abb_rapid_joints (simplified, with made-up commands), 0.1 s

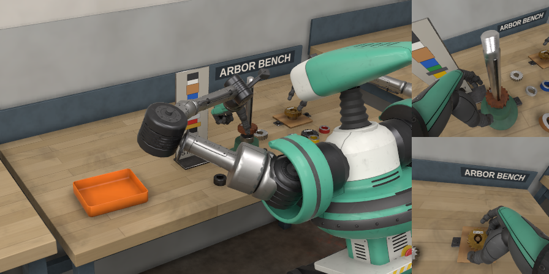R joints 92 69 -64 96 -105 53 -125, 683 -303 70, 15 47 -87, 95 -31 0, 49, tips 15 3 124, 15 90 125, 6 44 74, -10 40 66, -22 39 60. L joints 142 49 -107 124 73 -58 95, 549 36 130, 3 -40 -92, -100 -5 -1, 71, tips 15 -4 124, 24 -90 125, 7 -90 125, -10 -40 66, -21 -39 59. Torso joints 76. Base. Camera -769 1017 957, 74 -49 -47, -54 -84 2
T_ROB_R: MoveAbsJ [91.7,68.9,-63.6,95.9,-105.1,52.7,-124.8], v10, fine, tool0;
T_ROB_R: g_MoveTo 48.6;
T_ROB_R: Set_thumb [15.1,3.3,124.2];
T_ROB_R: Set_index [14.9,89.9,125.5];
T_ROB_R: Set_middle [6.2,44.0,73.8];
T_ROB_R: Set_ring [-10.2,40.1,65.7];
T_ROB_R: Set_little [-21.6,39.0,59.8];
T_ROB_L: MoveAbsJ [141.7,48.9,-106.7,123.8,73.2,-57.7,94.6], v10, fine, tool0;
T_ROB_L: g_MoveTo 71.2;
T_ROB_L: Set_thumb [15.2,-3.8,124.1];
T_ROB_L: Set_index [23.6,-90.0,125.4];
T_ROB_L: Set_middle [6.5,-90.0,125.2];
T_ROB_L: Set_ring [-9.6,-40.5,65.6];
T_ROB_L: Set_little [-21.3,-39.1,59.2];
Set_torso [76.0];
Set_base [0.0,0.0,0.0];

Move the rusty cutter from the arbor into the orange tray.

T_ROB_R: MoveAbsJ [91.4,68.5,-63.8,95.6,-106.0,52.0,-124.2], v50, fine, tool0;
T_ROB_R: g_MoveTo 48.8;
T_ROB_R: Set_thumb [15.0,3.1,124.2];
T_ROB_R: Set_index [15.0,89.3,125.4];
T_ROB_R: Set_middle [6.3,43.7,73.1];
T_ROB_R: Set_ring [-10.2,40.0,65.7];
T_ROB_R: Set_little [-21.4,39.0,59.8];
T_ROB_L: MoveAbsJ [141.4,48.4,-106.6,123.9,72.4,-57.5,95.4], v40, fine, tool0;
T_ROB_L: g_MoveTo 71.5;
T_ROB_L: Set_thumb [15.3,-3.6,124.1];
T_ROB_L: Set_index [23.6,-89.7,125.4];
T_ROB_L: Set_middle [6.5,-90.8,125.2];
T_ROB_L: Set_ring [-9.7,-40.1,66.0];
T_ROB_L: Set_little [-20.9,-38.9,59.1];
Set_base [0.1,0.0,0.0];
